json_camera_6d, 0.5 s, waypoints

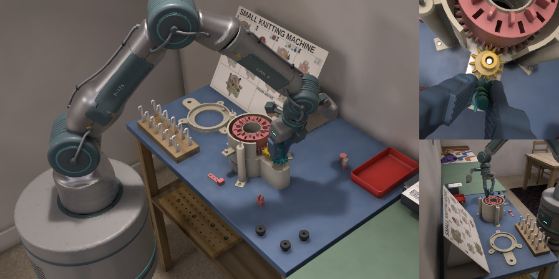R 198 28 1590, -11 55 83, 82 -42 39, 16. Base. Camera 1160, -8 -77 -63
{"arm": {"position": [0.198, 0.028, 1.590], "rotation": [-0.558, -0.723, 0.407, 0.822, -0.415, 0.389], "gripper": 0.016}, "base": [0.000, 0.000, 0.000]}

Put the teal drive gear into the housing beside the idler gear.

{"arm": {"position": [0.199, 0.029, 1.591], "rotation": [-0.559, -0.726, 0.401, 0.822, -0.420, 0.385], "gripper": 0.026}, "base": [0.000, 0.000, 0.000]}
